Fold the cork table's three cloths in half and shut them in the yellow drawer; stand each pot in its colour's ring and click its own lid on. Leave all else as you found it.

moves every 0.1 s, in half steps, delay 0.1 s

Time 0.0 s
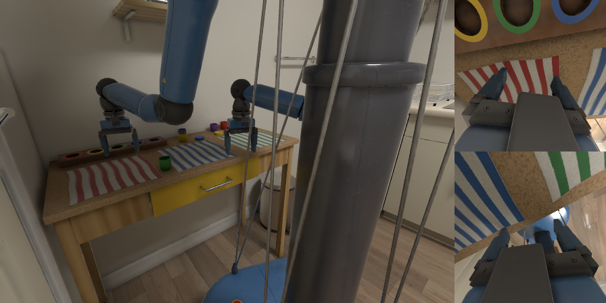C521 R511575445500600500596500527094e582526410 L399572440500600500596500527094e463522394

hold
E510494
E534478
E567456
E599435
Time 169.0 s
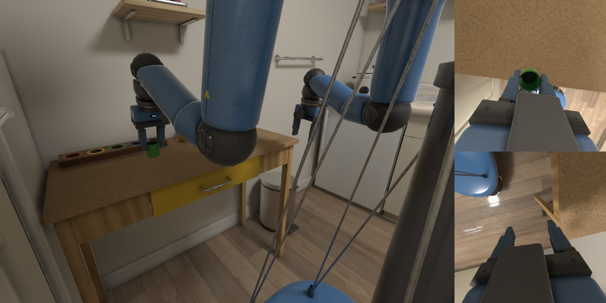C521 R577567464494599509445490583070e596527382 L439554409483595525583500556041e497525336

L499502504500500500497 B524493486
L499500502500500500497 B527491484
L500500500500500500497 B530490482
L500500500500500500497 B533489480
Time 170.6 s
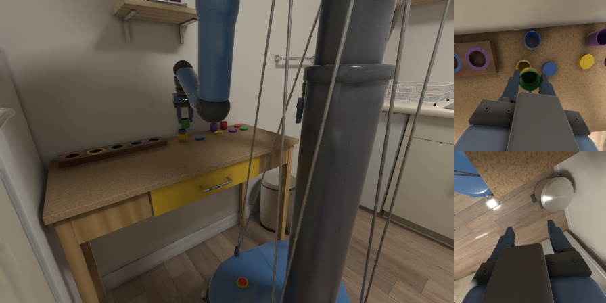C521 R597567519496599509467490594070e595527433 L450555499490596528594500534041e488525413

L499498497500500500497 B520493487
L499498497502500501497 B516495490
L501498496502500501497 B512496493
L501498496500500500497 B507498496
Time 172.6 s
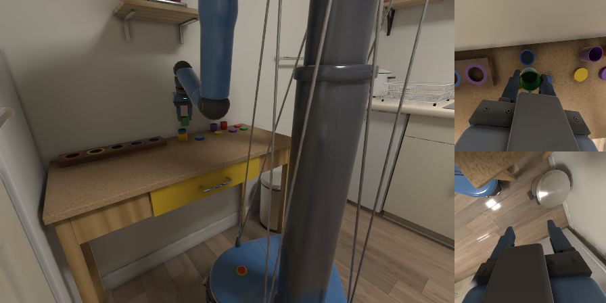C521 R602567526497599510471490595070e597527443 L445555507489596527594501535041e488526425

L431500447499488502497
L431500447497488501500
L430500449497488503500
L432500449499488504497
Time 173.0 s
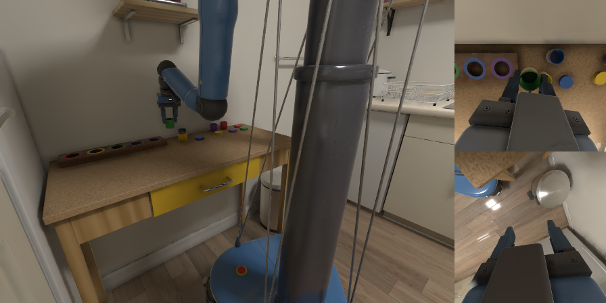C521 R601567526497599510471490595070e597527443 L430555495486596526590501543041e486526423

L430500449499488502497
L429500451500490500497
L428500455500494500497
L428502455500494500500
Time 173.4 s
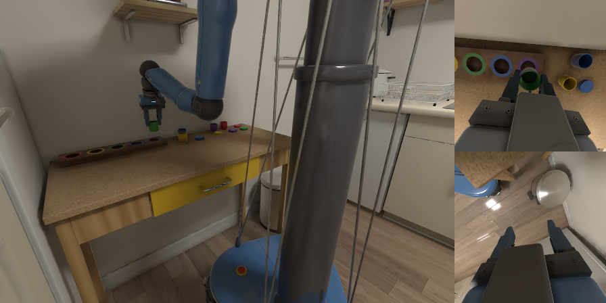C521 R602567526497599510471490595070e597527443 L414555484484596525587502550041e483526422

L428502455500494500500
L428502455500494500500
L430502455501494498500
L430504457501494498500
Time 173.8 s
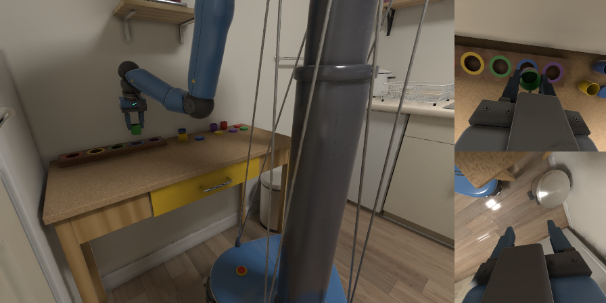C521 R601567526497599510471490595070e597527443 L398556474484596524584501554041e476524424

L433510458500494500500
L447520467
L462528475500498500497
L476530484
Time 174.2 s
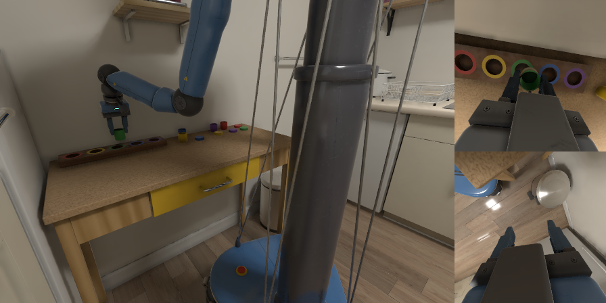C521 R601567526497599510471490595070e597527443 L385559466484596524583500556041e467522424

L487526490500498500497
L495514496500500500497
L498502499499500502497
hold
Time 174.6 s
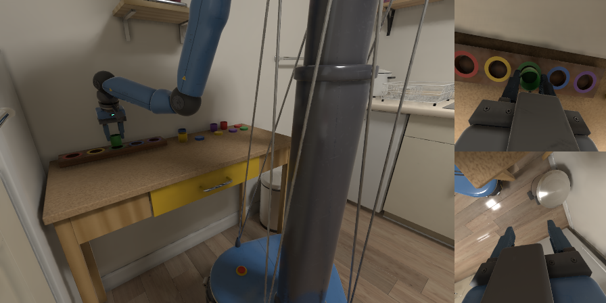C521 R601567526497599510471490595070e597527443 L382564464484596524582500557041e466522423

L502498501500500500497
L502500501500500500497
L500500500500500500497
L500500500500500500497
L500498500500500500497
L500498500500500500497
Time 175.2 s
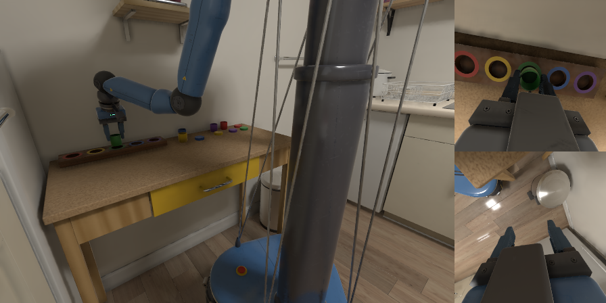C521 R601567526497599510471490595070e597527443 L382564464483596524582500557041e466522423

L500500500500500500497
L500500500500500500497
L501502498500500500497
L501504498500500500497
L503506499
L502508501500500500497
L500512500500500500497
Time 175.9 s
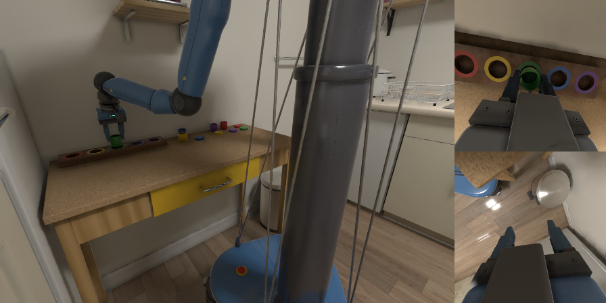C521 R601567526497599510471490595070e597527443 L382564464483596524582500557041e466522423

L500512500500500500497
L500510500
L500510500500500500497
L500510500500500500497
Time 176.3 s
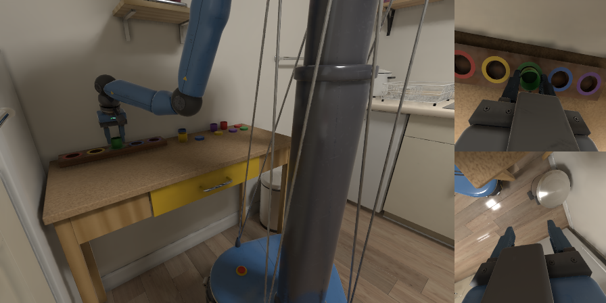C521 R601567526497599510471490595070e597527443 L382567464483596524582500557041e466522423

L500510500500500500497
L500508500500500500497
L501506498500500500497
L501504498500500500497
